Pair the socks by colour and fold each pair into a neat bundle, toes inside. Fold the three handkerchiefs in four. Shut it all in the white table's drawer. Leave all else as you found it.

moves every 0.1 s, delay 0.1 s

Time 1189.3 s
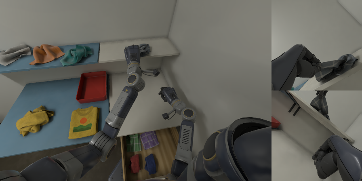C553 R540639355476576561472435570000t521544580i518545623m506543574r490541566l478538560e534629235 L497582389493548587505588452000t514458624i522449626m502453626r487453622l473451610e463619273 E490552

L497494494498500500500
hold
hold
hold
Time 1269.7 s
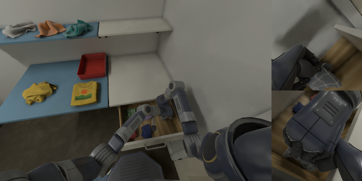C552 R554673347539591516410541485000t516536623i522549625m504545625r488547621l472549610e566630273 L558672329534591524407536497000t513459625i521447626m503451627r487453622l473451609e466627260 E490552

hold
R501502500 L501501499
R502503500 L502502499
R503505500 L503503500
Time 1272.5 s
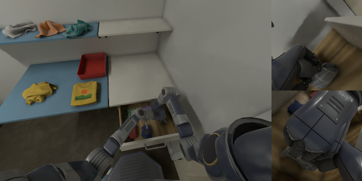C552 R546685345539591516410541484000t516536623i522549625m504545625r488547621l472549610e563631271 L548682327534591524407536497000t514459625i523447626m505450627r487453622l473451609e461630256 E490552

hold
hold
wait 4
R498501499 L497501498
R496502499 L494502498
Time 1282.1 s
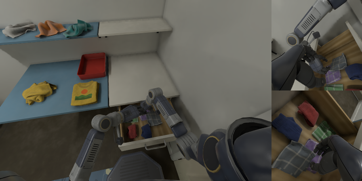C552 R525683342539591516410541485029t515525625i521568625m504568625r487569622l473571609e560631273 L502648315524593529416535459063t514492624i521415626m504414625r487414622l473412609e441634224 E490552

L477482498498485497500
L477482500498485497500
L477482503498485497500
L477483505498484497500
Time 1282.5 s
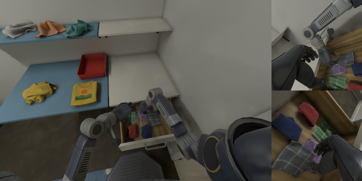C552 R525683342539591516410541485029t515525625i521568625m504568625r487569622l473571609e560631273 L491639315521593531431537437063t514492624i521415626m504414625r487414622l473412609e440632217 E490552

L477484506498484497500
L476485507498485497500
L475486509499485497500
L475487509499485497500
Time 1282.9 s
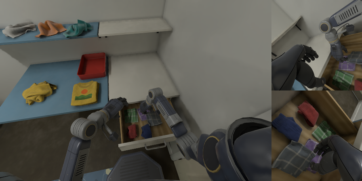C552 R525683342539591516410541485029t515525625i521568625m504568625r487569622l473571609e560631273 L482632318518593533448537423063t514492624i521415626m504414625r487414622l473412609e441632217 E490552

L474488510498485498500
L473489511498485500500
L474491512498486501500
L476492512499487500500
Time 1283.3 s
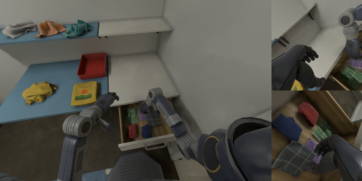C552 R525683342539591516410541485029t515525625i521568625m504568625r487569622l473571609e560631273 L469626324511593534470536411063t514492624i521415626m504414625r487414622l473412609e443633221 E490552

L480494511499490500500
L485496508499493501500
L491498504500496501500
hold
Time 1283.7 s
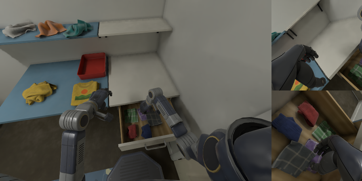C552 R525683342539591516410541485029t515525625i521568625m504568625r487569622l473571609e560631273 L462623328507594534482534408063t514492624i521415626m504414625r487414622l473412609e445634228 E490552

hold
L499501499500500500500
hold
R502501499500500501500
R504502498
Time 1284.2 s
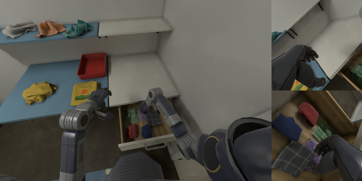C552 R526683342538591516410541484029t515525625i521568625m504568625r487569622l473571609e560631273 L461623329506594534483534408063t514492624i521415626m504414625r487414622l473412609e445634228 E490552

R505504498499500502500
R506505498499500503500
R508505498499500503500
R508505497499500503500
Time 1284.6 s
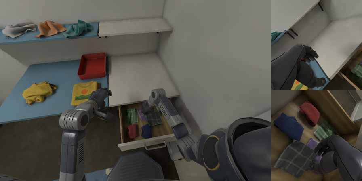C552 R528685341535592515409538484029t515525625i521568625m504568625r487569622l473571609e560631271 L461623329506594534483534408063t514492624i521415626m504414625r487414622l473412609e445634228 E490552

R506506497499501503500
R506507498498501503500
R505507498498500504500
R504506498499500504500
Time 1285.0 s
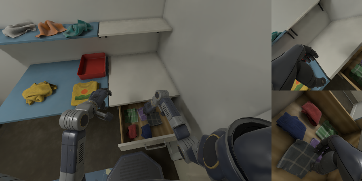C552 R531688340530595512407532484029t515525625i521568625m504568625r487569622l473571609e561632270 L461623329506594534483534408063t514492624i521415626m504414625r487414622l473412609e445634228 E490552

R503506498499500503500
R502507499499500503500
R502507499499500503500
R501507499499500503500
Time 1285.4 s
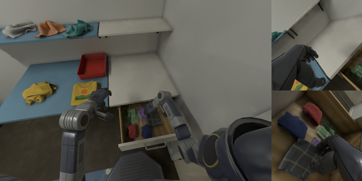C552 R533691340525596510405526483029t515525625i521568625m504568625r487569622l473571609e561632269 L461623329506594534483534408063t514492624i521415626m504414625r487414622l473412609e445634228 E490552

R500509499
R498510499
R497509499
R497508499
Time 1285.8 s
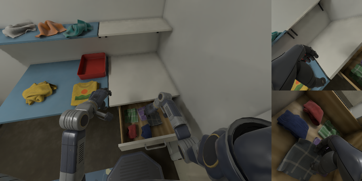C552 R532695340523597509404524483029t515525625i521568625m504568625r487569622l473571609e561632269 L461623329506594534483534408063t514492624i521415626m504414625r487414622l473412609e445634228 E490552

R496506499
R495503499
R493502498
R491502498
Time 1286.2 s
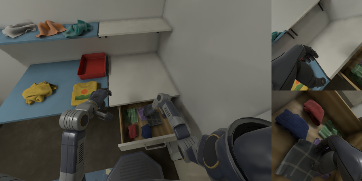C552 R531697340523597509404524483029t515525625i521568625m504568625r487569622l473571609e560632270 L461623329506594534483534408063t514492624i521415626m504414625r487414622l473412609e445634228 E490552

R490502498
R490502498
R491503499
R492504499
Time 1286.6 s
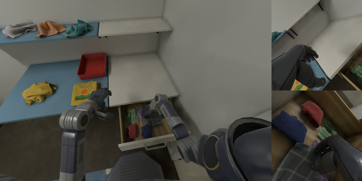C552 R527698339523597509404524483029t515525625i521568625m504568625r487569622l473571609e560632270 L461623329506594534483534408063t514492624i521415626m504414625r487414622l473412609e445634228 E490552

R493504499
R494504498
R495504498
R496503499
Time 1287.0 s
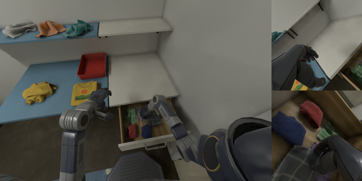C552 R524700339523597509404524483029t515525625i521568625m504568625r487569622l473571609e559632271 L461623329506594534483534408063t514492624i521415626m504414625r487414622l473412609e445634228 E490552

hold
R499500499
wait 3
R499498500
R499495500499501500500
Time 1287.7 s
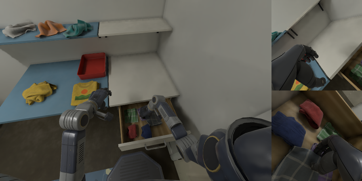C552 R523700339523597509404524483029t515525625i521568625m504568625r487569622l473571609e559632271 L461623329506594534483534408063t514492624i521415626m504414625r487414622l473412609e445634228 E490552

R500493501
R500492501499500499500
R500493502498500499500
R501495503
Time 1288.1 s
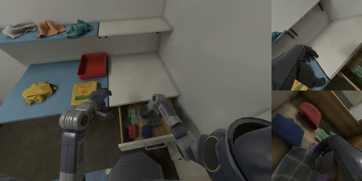C552 R524698339523597508404524484029t515525625i521568625m504568625r487569622l473571609e559631272 L461623329506594534483534408063t514492624i521415626m504414625r487414622l473412609e445634228 E490552

R503497505499500500500
R505497507
R505498506
R504500505
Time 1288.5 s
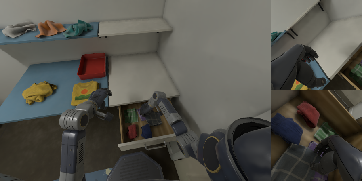C552 R525696342524597506404524483029t515525625i521568625m504568625r487569622l473571609e560630275 L461623329506594534483534408063t514492624i521415626m504414625r487414622l473412609e445634228 E490552

R503504503
R501508501
R500510500
R500510500500500501500
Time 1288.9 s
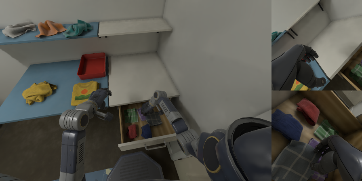C552 R527697343524597506404524483029t515525625i521568625m504568625r487569622l473571609e561630277 L461623329506594534483534408063t514492624i521415626m504414625r487414622l473412609e445634228 E490552

R500511500499501503500
R500510500498501504500
R500508500499500504500
R500506500499500504500
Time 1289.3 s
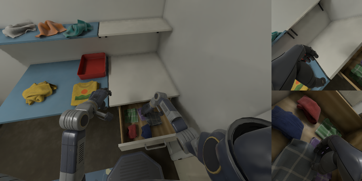C552 R527702344520598504403520484029t515525625i521568625m504568625r487569622l473571609e561629278 L461623329506594534483534408063t514492624i521415626m504414625r487414622l473412609e445634228 E490552

R500505499499500505500
R500503499499500506500
R500502499499500506500
R500502499499500505500
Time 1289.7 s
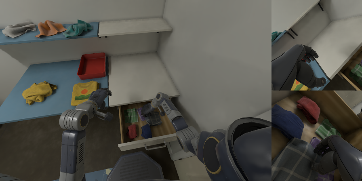C552 R527704344513599503402514483028t515525625i521568625m504568625r487569622l473571609e561629280 L461623329506594534483534408063t514492624i521415626m504414625r487414622l473412609e445634228 E490552

R501501499499500505500
R501501500499500505500i501501500
R501501499499500504500
hold
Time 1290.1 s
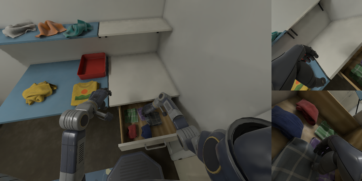C552 R527705344504600501402504483028t515525625i521567625m504568625r487569622l473571609e561628281 L461623329506594534483534408063t514492624i521415626m504414625r487414622l473412609e445634228 E490552

R500501499500500501500i500501500
Ri500501500
hold
hold
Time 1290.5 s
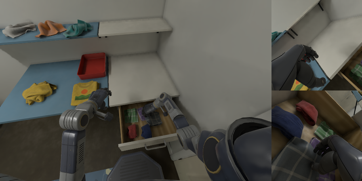C552 R527705344502600500401502483028t515525625i521568625m504568625r487569622l473571609e561628281 L461623329506594534483534408063t514492624i521415626m504414625r487414622l473412609e445634228 E490552

R499497499t500491499i500510500m500508500r500509500l500508500
R499494498t500480499i500521500m500517500r500516500l500516500
R500491497501500499500t500480499i500518500m500516500r500516500l501513501
R500488495502501499500t500489500i500508500l501507500
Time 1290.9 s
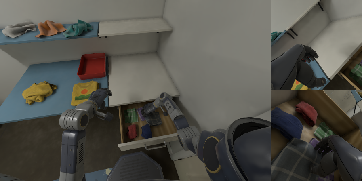C552 R527703343502600501401502483053t515513624i521582625m504580625r487580622l472582609e561628280 L461623329506594534483534408063t514492624i521415626m504414625r487414622l473412609e445634228 E490552

R501487492503502498500t500498500l500503500
R502488488503502497500
R502489488502504498500
R501490491502507499500
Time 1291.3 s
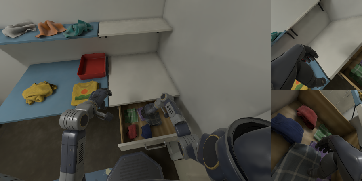C552 R528697340505600505401506486064t515507624i521586625m504585625r487586622l472588609e561631272 L461623328506594534483534408063t514492624i521415626m504414625r487414622l473412609e445634228 E490552

R502490494501511499500
R502491495500514499500
R501492496500516500500
R501492497500516501500
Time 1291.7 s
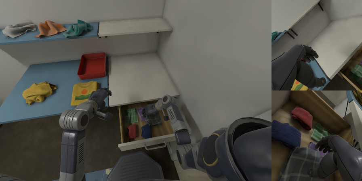C552 R529693338507600505400507501064t515507624i521586625m504586625r487586622l472588609e558633263 L461623329506594534483534408063t514492624i521415626m504414625r487414622l473412609e445634228 E490552

R502493497499516501500
R501494497499515500500
R500495498500515500500
R501496499500515500500
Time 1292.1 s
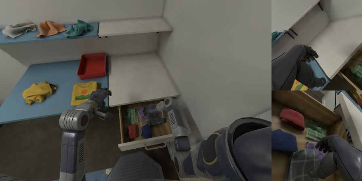C552 R530690337507600502404506528064t515507624i521586625m504586625r487586622l472588609e554634256 L461623329506594534483534408063t514492624i521415626m504414625r487414622l473412609e445634228 E490552

R501497499500516501500
R501498498500516501500
R501498498501515501500
R500498499501515501500
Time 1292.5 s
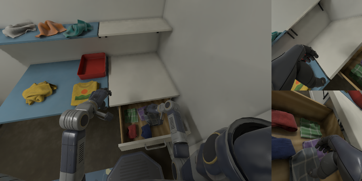C552 R531689336505600501414504551064t515507624i521586625m504586625r487586622l472588609e550635250 L461623329506594534483534408063t514492624i521415626m504414625r487414622l473412609e445634228 E490552

R500499500501515501500
R500499499501515501500
R500499499500516501500
R500499499500516501500
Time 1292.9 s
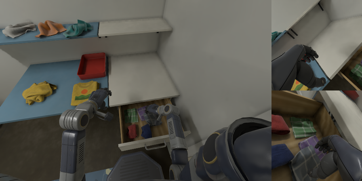C552 R531688336504600501428502570064t515507624i521586625m504586625r487586622l472588609e546634244 L461623329506594534483534408063t514492624i521415626m504414625r487414622l473412609e445634228 E490552

R500499499501515501500
R500499499501515500500e489498489
R500499499501516500500
R500499500501516501500
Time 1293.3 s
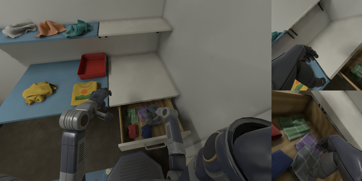C552 R531687336502600501447501585064t515507624i521586625m504586625r487586622l472588609e542633239 L461623329506594534483534408063t514492624i521415626m504414625r487414622l473412609e445634229 E490552

R500499500501515501500
R500500499501515501500
R500500499501514501500
R500500499500513501500
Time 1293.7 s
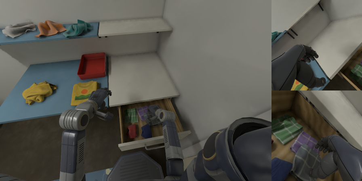C552 R532687336501600501466499594064t515507624i521586625m504586625r487586622l472588609e539632235 L461623329506594534483534408063t514492624i521415626m504414625r487414622l473412609e445634229 E490552

R500500499500510501500
R499500499501507500500
R499500499500504500500
R499500500500502500500
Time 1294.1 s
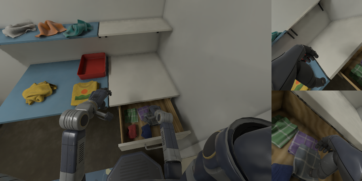C552 R532687336500600502481498598064t515507624i521586625m504586625r487586622l472588609e536631232 L461623329506594534483534408063t514492624i521415626m504414625r487414622l473412609e445634229 E490552

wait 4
R499501499
hold
R499501499
hold
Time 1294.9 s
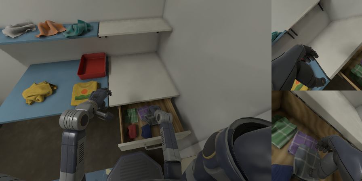C552 R532687336500600502483498599064t515507624i521586625m504586625r487586622l472588609e536631232 L461623329506594534483534408063t514492624i521415626m504414625r487414622l473412609e445634229 E490552

hold
R499503499t500497500i500503500m500504500r500504500l500503499
R500506498t500495500i500506500m500506500r500506500l500505498
R500508497
R501509497501500500500
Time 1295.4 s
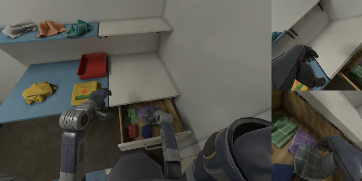C552 R532688336500600502483498599069t515505624i521589625m504589625r487589622l472590609e536630232 L461623329506594534483534408063t514492624i521415626m504414625r487414622l473412609e445634229 E490552

R501511497l501500500
R501512496
R501512497501500500500l500499501
R500513498
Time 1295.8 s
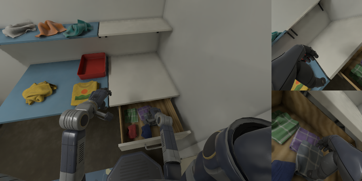C552 R533694334499600503483497599074t515502624i521592625m504591625r487592622l473592608e535630231 L461623329506594534483534408063t514492624i521415626m504414625r487414622l473412609e445634229 E490552

R500513499l499501500
R500512499
R500512499
R499513499
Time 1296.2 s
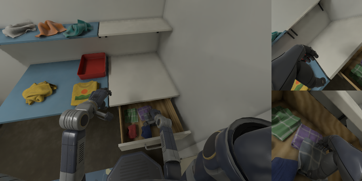C552 R533699334499600503483497598074t515502624i521592625m504591625r487592622l472593608e536630232 L461623329506594534483534408063t514492624i521415626m504414625r487414622l473412609e445634229 E490552

R499512499
R499510499
R500508500
R499507500
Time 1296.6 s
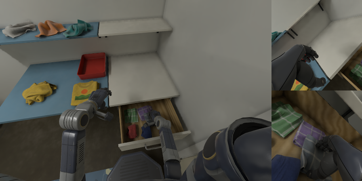C552 R533704334499600503483497598074t515502624i521592625m504591625r487592622l472593608e537631233 L461623329506594534483534408063t514492624i521415626m504414625r487414622l473412609e445634229 E490552

R499504500
hold
Rt500500501m500502501 L499501499
hold
hold
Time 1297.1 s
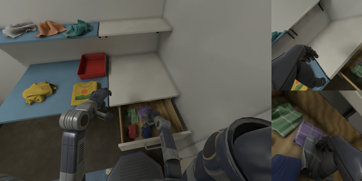C552 R534705334499600504483496598074t515502624i521592625m504591625r487592622l472593608e537631233 L461623329506594534483534408063t514492624i521415626m504414625r487414622l473412609e445634229 E490552

Rt501499500
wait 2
R498499499t500497500i500502500m499505500r500502500l500502499
R498494499e496499500
R499489499m500505500
R500486499m500501500
